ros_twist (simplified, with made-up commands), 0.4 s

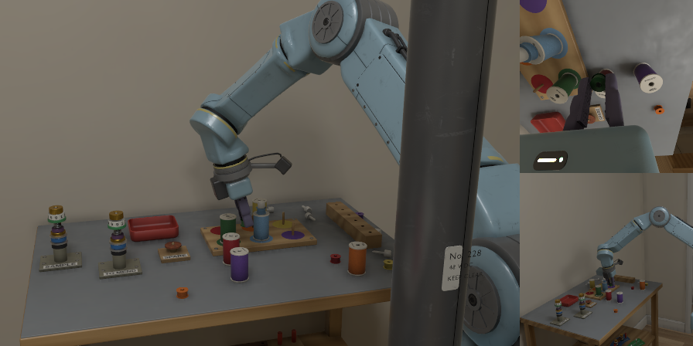R 632 136 889, -1 -26 -97, -100 1 1, 19. Base. Camera -416 413 1297, 92 -27 -28, -28 -96 0

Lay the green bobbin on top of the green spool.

twist: {linear: {x: 0.155, y: 0.036, z: 0.020}, angular: {x: 0.00, y: 0.00, z: 0.00}}
gripper: {position: 0.016}
cmd_vel: {linear: {x: 0.000, y: 0.000}, angular: {z: 0.000}}
